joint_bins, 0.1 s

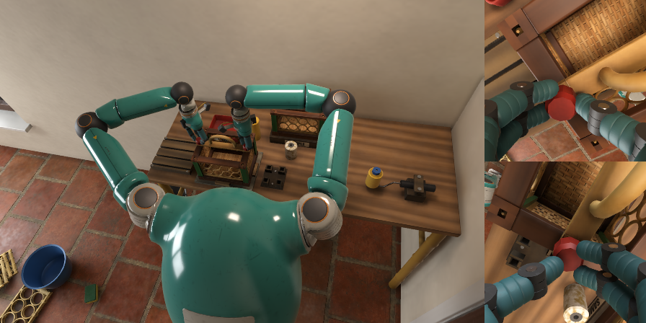R joints 121 41 -74 105 104 -92 66, 411 8 179, 0 -1 -100, 91 42 0, 8, tips 0 -10 141, 12 17 146, -12 14 146. L joints 112 76 -74 118 -75 89 -64, 436 192 171, 1 -1 -100, -66 -75 0, 15, tips 0 15 144, 12 -13 145, -12 -19 146. Torso joints 414. Base. Camera -303 -187 1106, 56 18 -81, 13 -98 -13

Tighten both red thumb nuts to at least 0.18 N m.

130 127 124 126 129 129 157 1 128 128 128 128 128 128 128 128 128 125 128 130 129 126 128 99 1 128 128 128 128 128 128 128 128 128 129 128 128 128
